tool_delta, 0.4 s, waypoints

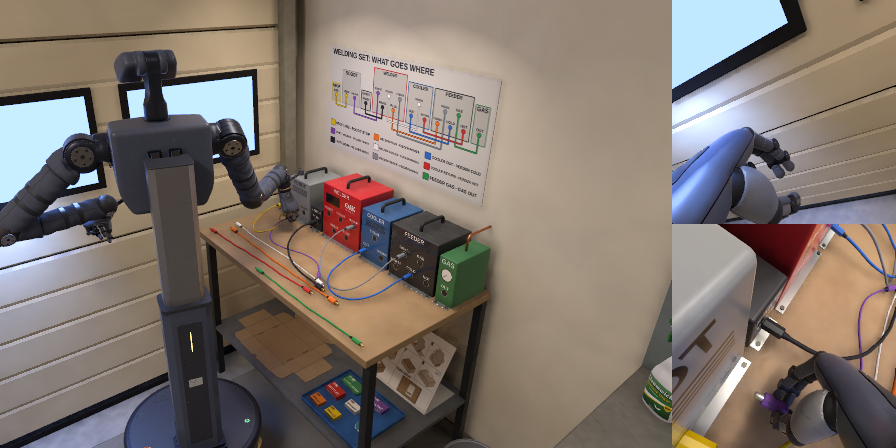R -178 1065 2239, -18 90 39, 58 42 -70, 10, tips 15 34 124, 23 59 125, 6 60 125, -10 42 56, -22 41 51. L -821 953 1782, 3 98 19, 82 9 -57, 23, tips 15 -27 125, 24 -66 126, 7 -66 125, -10 -40 66, -22 -40 59. Base. Camera 1938, 1 44 90, 100 -3 0

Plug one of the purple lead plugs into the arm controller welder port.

R539501502500498501490t502519493i499490497m500491496r500500500l500500500 L499500500500500500501t500500500i500500500r500500500l500500500 B500500500
